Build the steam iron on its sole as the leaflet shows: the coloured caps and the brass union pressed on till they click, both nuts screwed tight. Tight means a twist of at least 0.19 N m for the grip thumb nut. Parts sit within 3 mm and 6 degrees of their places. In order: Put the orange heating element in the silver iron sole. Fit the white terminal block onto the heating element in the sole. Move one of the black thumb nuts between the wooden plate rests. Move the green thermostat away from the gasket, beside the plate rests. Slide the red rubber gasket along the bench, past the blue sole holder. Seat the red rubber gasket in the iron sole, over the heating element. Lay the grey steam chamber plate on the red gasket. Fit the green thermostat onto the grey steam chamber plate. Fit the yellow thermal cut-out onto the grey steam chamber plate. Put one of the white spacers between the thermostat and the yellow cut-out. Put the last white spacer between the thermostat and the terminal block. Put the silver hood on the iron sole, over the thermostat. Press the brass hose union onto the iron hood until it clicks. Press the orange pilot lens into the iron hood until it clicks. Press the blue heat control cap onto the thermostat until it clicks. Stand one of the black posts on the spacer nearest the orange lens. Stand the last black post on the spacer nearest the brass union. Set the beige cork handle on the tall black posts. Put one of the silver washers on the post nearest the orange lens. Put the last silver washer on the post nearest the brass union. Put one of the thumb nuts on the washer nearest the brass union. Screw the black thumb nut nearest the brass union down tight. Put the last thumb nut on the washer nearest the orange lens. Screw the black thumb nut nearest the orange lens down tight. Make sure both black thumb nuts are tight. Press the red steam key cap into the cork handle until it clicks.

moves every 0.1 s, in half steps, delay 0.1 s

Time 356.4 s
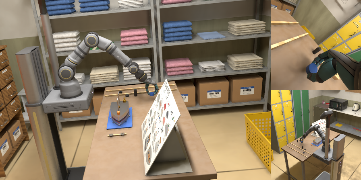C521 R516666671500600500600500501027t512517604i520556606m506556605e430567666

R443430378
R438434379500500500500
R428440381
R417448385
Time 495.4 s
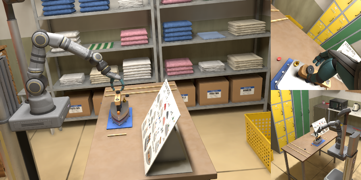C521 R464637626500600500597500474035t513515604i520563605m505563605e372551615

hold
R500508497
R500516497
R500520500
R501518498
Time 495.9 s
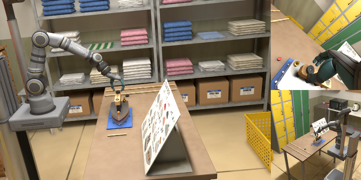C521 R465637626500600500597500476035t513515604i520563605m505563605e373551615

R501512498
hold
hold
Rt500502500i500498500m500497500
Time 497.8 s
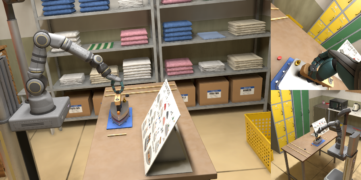C521 R464640626500600500596500474018t513523604i520554605m505554605e374552615

R500500497498552499500t505523492i498490497m499486494
R500500497498524499500t508526490i497489496m499485493
Rt510526490
hold
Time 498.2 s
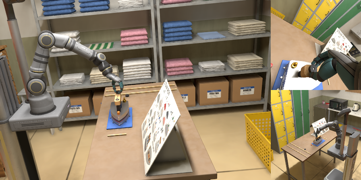C521 R465640626500600500580500441018t508524604i521553605m506554605e378553619

Rt511526490
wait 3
R500500497t512526490i498488496
hold
hold
R501500498500516500500t513527489
R501500498500530500500
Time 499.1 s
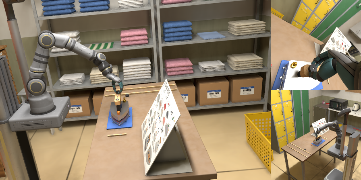C521 R464640626500600500579500439017t509524604i521553605m506554605e378553619

R501500498500530500500
hold
hold
Rt515527489i497487496
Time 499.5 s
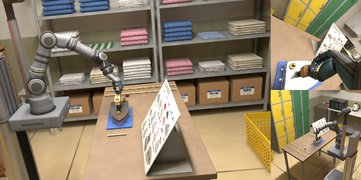C521 R464640626500600500571500429017t509524604i521553605m506553605e380554620

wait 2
Rt508514496i498494498m499493497
Rt500501500i500500499m500499500
Rt500499500i500501500m500501500
Rt501499500i500502500m500502500
Rt502498500i500502500m500502500
Rt502498500i500503500m500503500
Rt503492500i500508500m500508500
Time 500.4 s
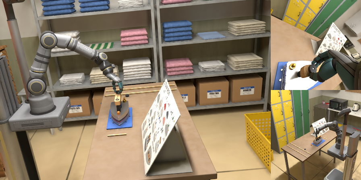C521 R464640626500600500570500428022t508521604i521555605m505556605e380554620

Rt504493500
Rt503496500i499505500
hold
hold
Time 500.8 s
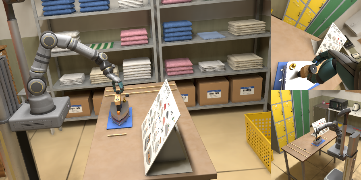C521 R465640626500600500570500428036t512515604i520563605m505563605e380554620

Rt501500500
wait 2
R501474498
R502450504500498500500t500498500i500503500m500502500
R504446529500490500500
R508462562500478500500m500502500
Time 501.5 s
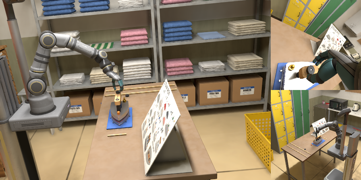C521 R465636627500600500570500429038t513514604i520564605m506565605e379554620

R513496593500468500500
R516528611502462501500
R518550618502460501500
R515560621500458500500
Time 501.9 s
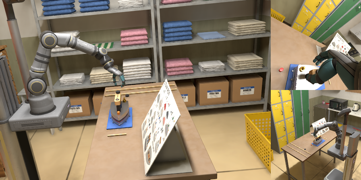C521 R466636641500600500581500441040t512513604i520566605m506566605e380554622

R515562621501456498500
R514562622501456498500
R514562622503456500500
R515562621503458500500e550548540
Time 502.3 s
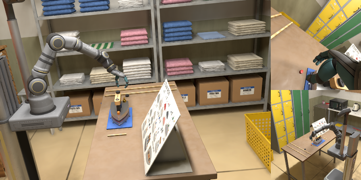C521 R469645660500600499592500462041t512513604i520566605m506566605e387559628

R517562622501458498500
R517562622501458498500
R515560618501458498500
R514556607501462498500
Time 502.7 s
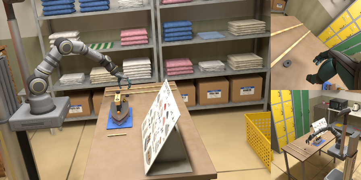C521 R472655680500600499599500484041t512513604i520566605m506566605e394568635

R511552580501472498500
R507546551501482498500
R505532522
hold
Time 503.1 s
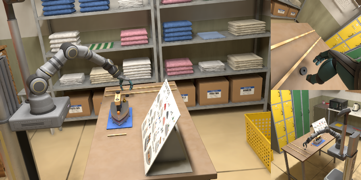C521 R473663692500600500600500499041t512513604i520566605m506566605e399577641

R502506501502498501500
hold
hold
hold
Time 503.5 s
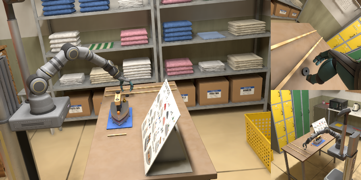C521 R473665694500600500600500501041t512513604i520566605m506566605e400578642

R500498497
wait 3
R498520499
R498540499
R500554500
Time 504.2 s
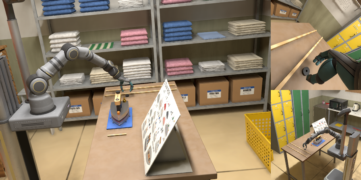C521 R473667693500600500600500501041t512513604i520566605m506566605e400579642

R500554500
R501538498
hold
hold
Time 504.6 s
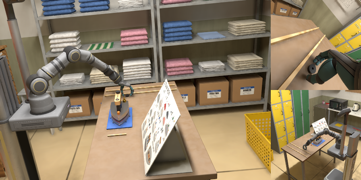C521 R473674694500600500600500501041t512513604i520566605m506566605e401583644

Rt500503500i500497500m500497500
R500500497t500505500i500495500m500495500
Rm500495500
Rt500504500i500495500m500495500
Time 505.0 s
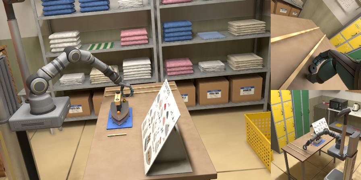C521 R473675694500600500600500501034t513516604i520562605m506563605e401583645

Rt500504500i500496500m500495500
Ri500496500m500495500
Rt500503500i500496500m500495500
Rt500503500i500496500m500495500
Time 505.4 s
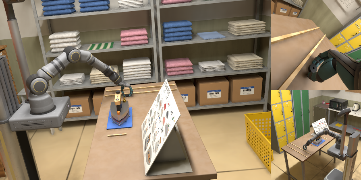C521 R473675694500600500600500501025t513520604i520558605m505557605e401583645

Rt500504500i500496500m500495500
Rt500499500i500496500m500500499
Rt500503500i500499500m500498499
Rt501508498i499498499m500496498
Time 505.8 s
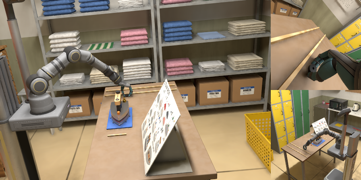C521 R473675694500600500600500501022t513519605i520554605m506554605e401583645

Ri499499499
Ri499498499m500496499
Rt500506499i500497499
hold
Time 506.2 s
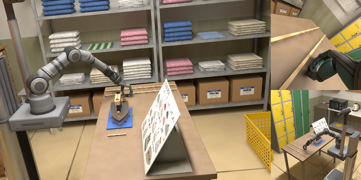C521 R473675694500600500600500501020t513522604i520555605m506554605e401583645

hold
R500470494500496500500t500507499
R496444489500492500500
R489422464500480500500i499497500
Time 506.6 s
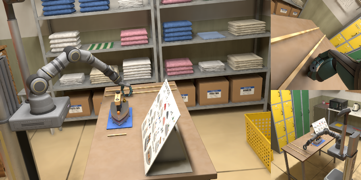C521 R473673693500600500600500502020t513521605i520555605m506553605e401583644

R478418439500470500500
R471422417500460500500t500508498i499496499
R467426406500454500500m499495499
R464430404500450500500
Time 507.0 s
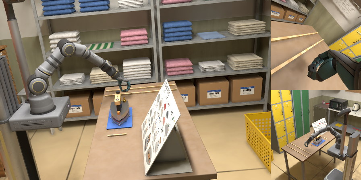C521 R470661684500600500598500518020t513521605i520555605m506553605e397571636

R465430402500450500500
R465432402500450500500t499509498m500496498
R465432402500450500500
R467432403500448500500e470492343
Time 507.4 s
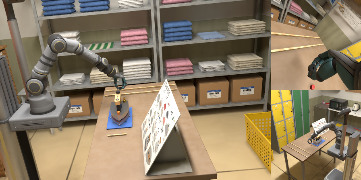C521 R464650669500600500590500544020t513521604i520554605m505553606e391560618

R467430403499448502500
R470428403502448501500
R472428403502448501500
R478432400503448500500
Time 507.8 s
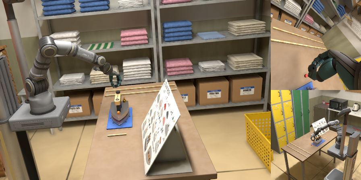C521 R459642656500600499577501564020t512522604i520554605m505553605e386559594

R485438398503448500500
R494448393503448500500
R501458391502448501500
R511470388502448501500
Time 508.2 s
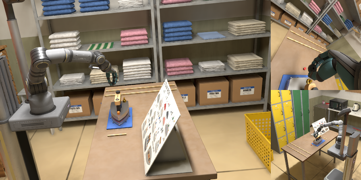C521 R456631638501600500553500585020t512522604i520554605m505553605e381568573

R519480388502448501500
R528488384502450501500
R532494383500450500500
R535498385499450502500
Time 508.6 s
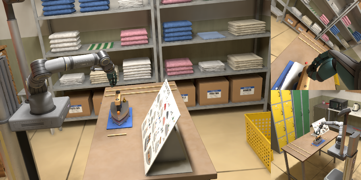C521 R459628621500600500527500596020t512522604i520554605m505553605e383580564

R533502394499454502500e550556503
R526514417499464502500e543546505
R517524443500476500500
R509522468
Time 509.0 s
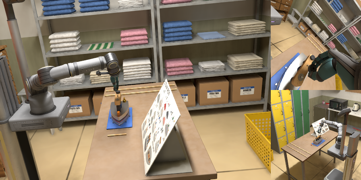C521 R464628605500600500504500600020t512522604i520554605m505553605e389589563

R505514485500494500500
hold
hold
R501500498499500502500
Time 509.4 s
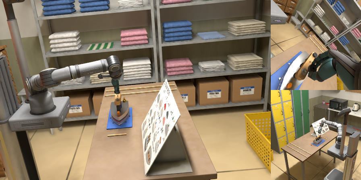C521 R465631602500600500500500600020t512522604i520554605m505553605e391591563

hold
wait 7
R499498502
hold
hold
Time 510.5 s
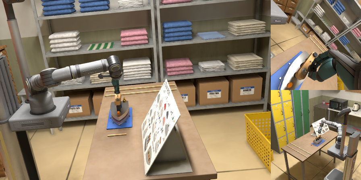C521 R465631602500600500500500600020t512522604i520554605m505553605e392591563

hold
R499516502
R497532503
R497538503
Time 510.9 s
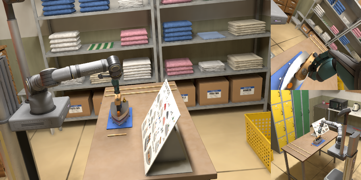C521 R465632603500600500500500600020t512522604i520554605m505553605e391591563

R499534502
R500526500
R500524500
R500516500
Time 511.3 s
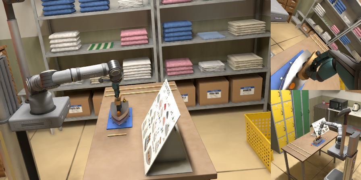C521 R465637603500600500500500600020t512522604i520554605m505553605e391593562

hold
Rt502509498
hold
hold
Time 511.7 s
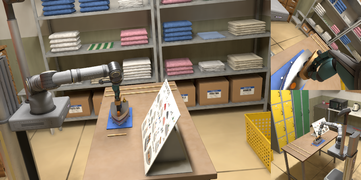C521 R465639603500600500500500600020t512522604i520554605m505553605e391594562

R500502500
hold
hold
hold
